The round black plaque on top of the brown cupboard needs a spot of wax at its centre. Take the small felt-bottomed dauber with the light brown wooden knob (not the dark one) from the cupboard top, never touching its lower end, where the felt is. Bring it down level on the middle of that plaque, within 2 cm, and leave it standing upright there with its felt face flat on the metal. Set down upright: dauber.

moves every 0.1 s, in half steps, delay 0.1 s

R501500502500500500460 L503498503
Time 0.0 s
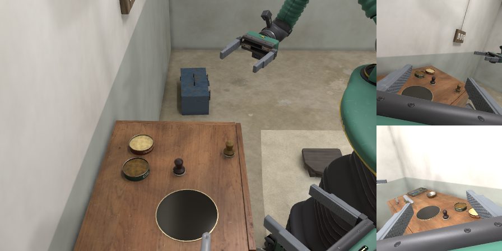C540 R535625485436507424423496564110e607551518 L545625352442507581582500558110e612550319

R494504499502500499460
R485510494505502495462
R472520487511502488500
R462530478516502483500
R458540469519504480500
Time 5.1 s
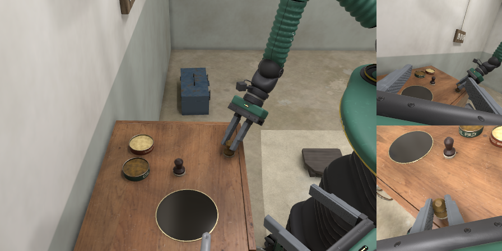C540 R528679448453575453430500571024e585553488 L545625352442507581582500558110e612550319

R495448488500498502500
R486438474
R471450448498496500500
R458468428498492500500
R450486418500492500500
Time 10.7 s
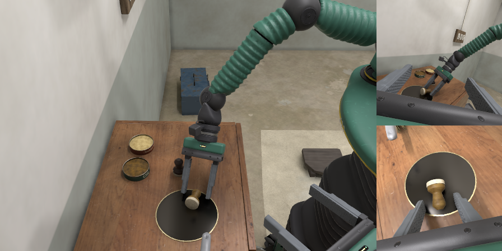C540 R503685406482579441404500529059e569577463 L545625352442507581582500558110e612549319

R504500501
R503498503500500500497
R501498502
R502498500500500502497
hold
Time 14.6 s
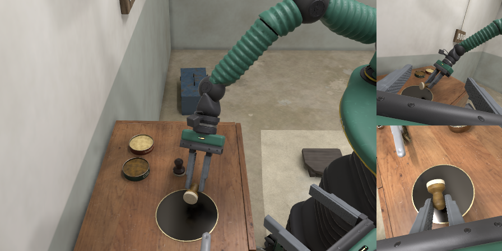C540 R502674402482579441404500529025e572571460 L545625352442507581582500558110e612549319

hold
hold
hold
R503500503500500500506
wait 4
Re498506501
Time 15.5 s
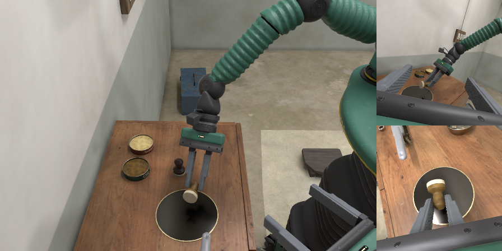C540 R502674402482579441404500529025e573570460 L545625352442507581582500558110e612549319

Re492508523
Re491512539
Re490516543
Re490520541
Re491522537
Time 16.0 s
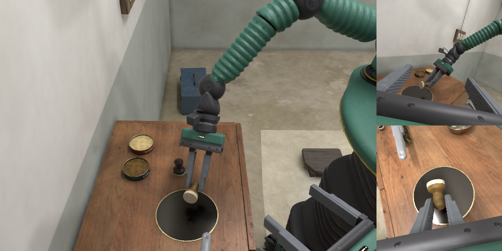C540 R502674402482579441404500529025e571573471 L545625352442507581582500558110e612549319

Re492524535
Re492526531
Re493528529
Re493530527
Re493532527
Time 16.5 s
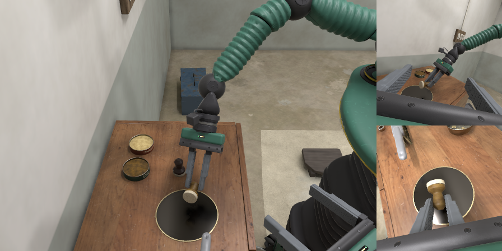C540 R502673402482579441404500529025e569579482 L545625352442507581582500558110e612549320

Re494534525
Re494536523
Re496540524
R502498500501498502500e495532511
R502498499505494505500
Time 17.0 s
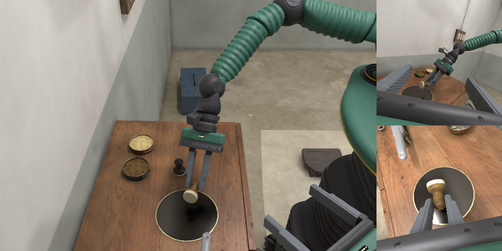C540 R502673402482579441404500529025e568588490 L545625352442507581582500558110e612550319

R500496498512488509500
R501496496518484512500
R501496494521480515500
R501496496522478518500
R500496498524476520500
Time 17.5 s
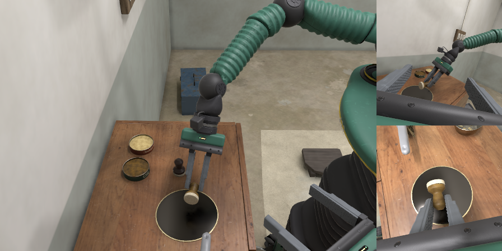C540 R501673400481584449402487514025e568583483 L545625352442507581582500558110e612550319

R501496496524476518500
R500498498524478518500
R500498498524478518500
R500496498524476518500
R499496498524476518500
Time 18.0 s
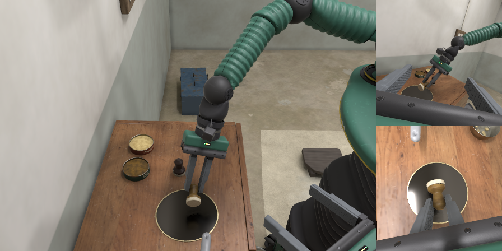C540 R501673399476590464405470488025e569577474 L545625352442507581582500558110e612549319

R499498498524478518500
R499498498524478518500
R500500498524476518500e504496458
R500500498522476518500
R500500500522478518500
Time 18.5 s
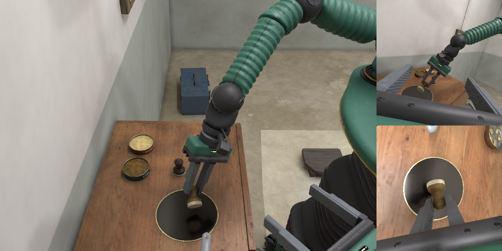C540 R500673398467592478417461461025e571573465 L545625352442507581582500558110e612549320

R498498500524478520500
R499498498524478520500
R499498496524478518500
R499500498524476518500
R498498500524476518500
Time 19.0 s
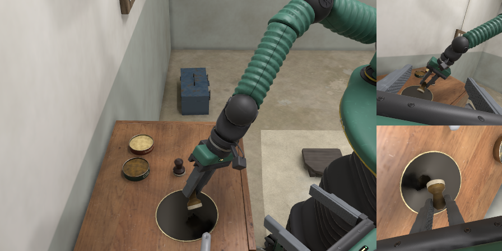C540 R499673397455589489435459436025e574570455 L545625352442507581582500558110e612549320

R498500500524478518500
R499500498524478518500
R499500496522478518500
R499498498522476520500e508506465
R499500498524476520500e502514474
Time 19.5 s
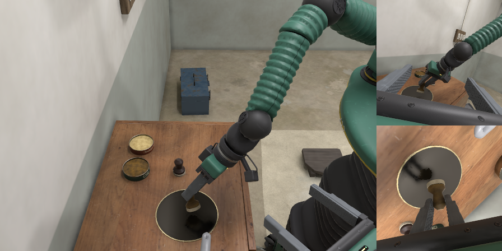C540 R498673396442582497457466416025e577568446 L545625352442507581582500558110e612549320

R499500498524478518500e496520481
R499502496524478518500e496524485
R499502496522478518500e493524486
R499502494522476520500e493524488
R499500494524476520500e493526488
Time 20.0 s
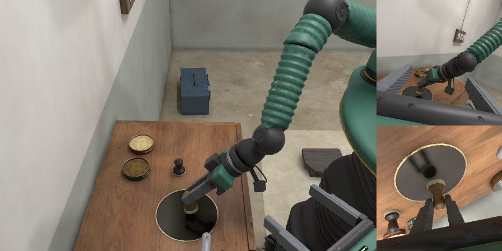C540 R496674394430571500481481404025e576572444 L545625352442507581582500558110e612549319

R499502496522478518500e492528490
R499502494521480515500
R499504496516484512500e495524486
R501502496510488511500
R502500500507494506500e495518497
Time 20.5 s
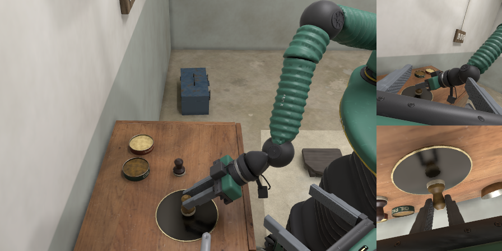C540 R496675392421561498501498400025e575576443 L545625352442507581582500558110e612549319

R502500500503498503500
hold
hold
hold
R503500503500500502500
R503502503499500506500
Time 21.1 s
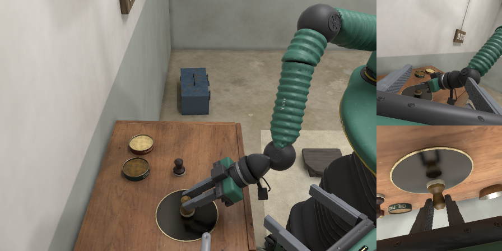C540 R496675392419559498503500400025e574577443 L545625352442507581582500558110e612549320

R501506502500500508500
R501506502500500508500e496522493
R503508505e495522497
R503508505
R503508503
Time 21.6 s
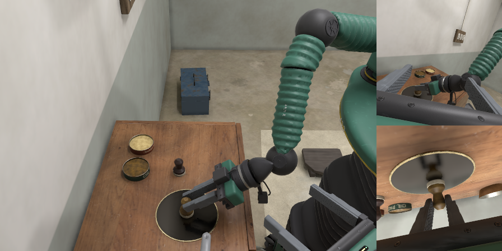C540 R496677392417555498502500400025e573581443 L545625352442507581582500558110e612549320

R502508500
hold
R501498502
R501498502
hold
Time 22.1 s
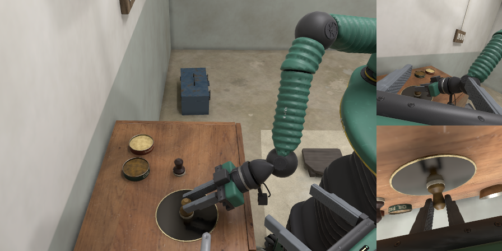C540 R495678392416555498502500400025e573581443 L545625352442507581582500558110e612549320

hold
hold
hold
R501498502500500500540
hold
hold
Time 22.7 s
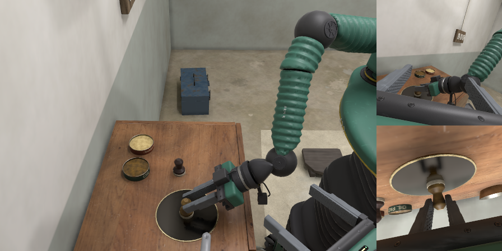C540 R495678392417555498503500400040e573581443 L545625352442507581582500558110e612549320

R504498501
hold
hold
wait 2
R507492504
R517480504
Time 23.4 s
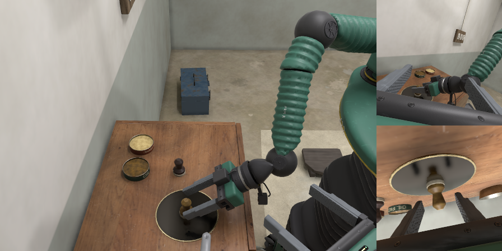C540 R496677392417555498503500400065e573580443 L545625352442507581582500558110e612549320

R530464503
R545446503
R555436503
R557434503
R549444503
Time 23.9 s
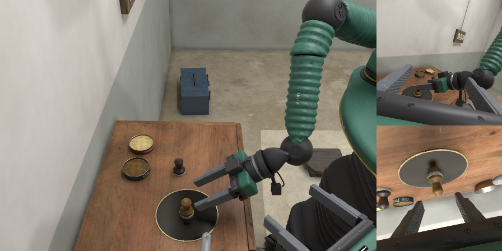C540 R506665392417555497503500400065e579567445 L545625352442507582582500558110e612550320

R536460505
R522476503
R509488504
hold
hold
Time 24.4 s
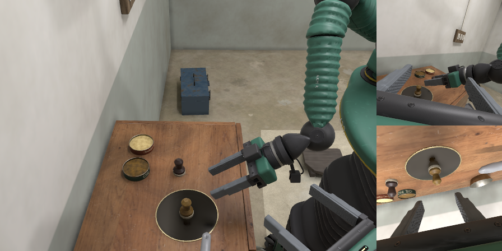C540 R512658393417555498503500400065e582561446 L545625352442507581582500558110e612549320

hold
hold
hold
hold
hold
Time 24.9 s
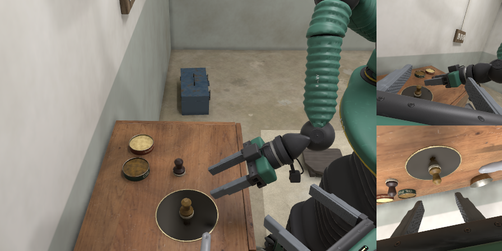C540 R512658393417555498503500400065e582561446 L545625352442507581582500558110e612549320

hold
hold
hold
hold
hold
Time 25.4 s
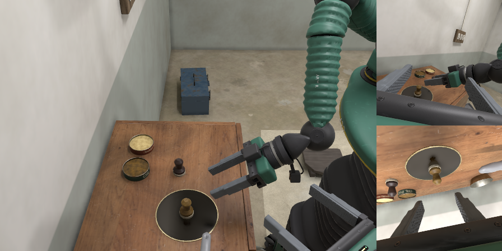C540 R512658393417555498502500400065e582561446 L545625352442507581582500558110e612549320

done
